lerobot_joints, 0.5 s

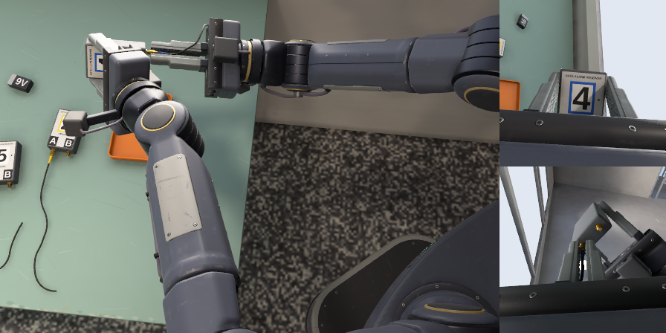R joints -44 78 -26 65 155 60 -162, 630 286 305, 51 83 23, -82 55 -17, 7. L joints 52 34 52 97 48 -21 151, 661 368 316, 92 7 -39, 38 -44 81, 54. Torso joints 537. Camera 198 406 975, 29 -19 -94, -55 -83 0
{"right_j1.pos": -43.7, "right_j2.pos": 77.8, "right_j3.pos": -25.5, "right_j4.pos": 65.4, "right_j5.pos": 155.5, "right_j6.pos": 59.9, "right_j7.pos": -162.2, "right_grip.pos": 7, "left_j1.pos": 52.0, "left_j2.pos": 34.4, "left_j3.pos": 52.5, "left_j4.pos": 96.8, "left_j5.pos": 47.9, "left_j6.pos": -20.9, "left_j7.pos": 151.3, "left_grip.pos": 49, "t1.pos": 537.3}

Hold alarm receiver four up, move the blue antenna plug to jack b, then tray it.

{"right_j1.pos": -36.9, "right_j2.pos": 75.5, "right_j3.pos": -12.4, "right_j4.pos": 65.2, "right_j5.pos": 148.4, "right_j6.pos": 56.0, "right_j7.pos": -123.3, "right_grip.pos": 0, "left_j1.pos": 52.0, "left_j2.pos": 34.1, "left_j3.pos": 52.4, "left_j4.pos": 96.9, "left_j5.pos": 48.1, "left_j6.pos": -20.7, "left_j7.pos": 151.2, "left_grip.pos": 40, "t1.pos": 536.3}
